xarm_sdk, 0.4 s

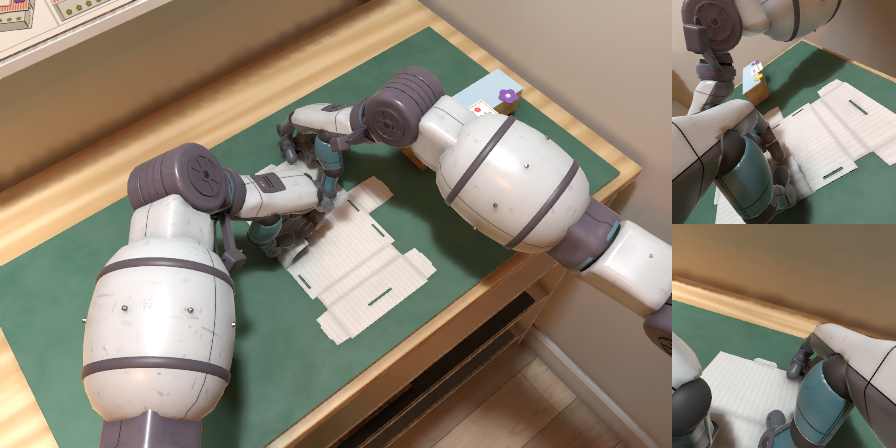R 810 -112 809, 4 35 -94, 100 -3 3, 33, tips 30 18 133, 25 89 135, 9 54 93. L 708 -26 830, 0 -5 -100, -1 100 -5, 0, tips 25 -45 130, 27 -76 134, 9 -54 81. Base. Camera 301 190 1579, 44 -31 -84, -61 -79 -2
right.set_servo_cartesian([809.8, -112.4, 809.5, 178.2, -20.2, 88.9])
right.set_gripper_position(239)
right.move_thumb(29.8, 17.8, 132.9)
right.move_index(24.8, 89.2, 135.0)
right.move_middle(8.5, 54.3, 92.9)
left.set_servo_cartesian([707.7, -25.9, 829.8, -177.3, 0.1, -179.7])
left.set_gripper_position(0)
left.move_thumb(24.9, -45.0, 129.7)
left.move_index(26.9, -76.2, 133.7)
left.move_middle(8.8, -54.0, 80.9)
base.move(0.0, 0.0, 0.0)

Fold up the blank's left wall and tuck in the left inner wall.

right.set_servo_cartesian([808.4, -111.6, 798.0, 178.3, -20.0, 88.7])
right.set_gripper_position(270)
right.move_thumb(29.2, 13.8, 132.8)
right.move_index(23.8, 91.0, 136.9)
right.move_middle(8.5, 54.3, 93.0)
left.set_servo_cartesian([708.7, -28.9, 825.4, -177.3, -0.1, -179.7])
left.set_gripper_position(67)
left.move_thumb(23.8, -35.6, 133.4)
left.move_index(25.8, -80.4, 134.5)
left.move_middle(8.8, -54.2, 85.9)
base.move(-0.1, 0.1, 0.0)
